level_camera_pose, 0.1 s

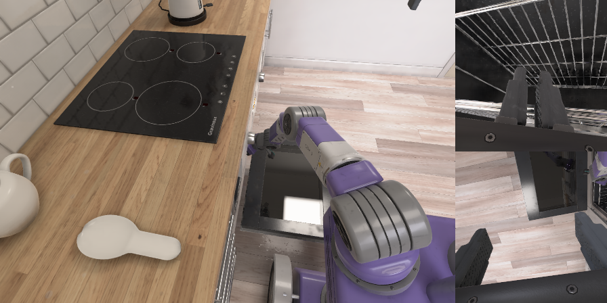R 414 215 524, 0 100 0, -98 0 18, 94. L 29 903 720, -52 75 42, -62 1 -78, 14. Camera 1426, -3 79 61, 100 4 0
R604554381500600500402500518094 L507726430448575542438501422014

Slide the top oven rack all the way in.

L510724429448574542438500422015
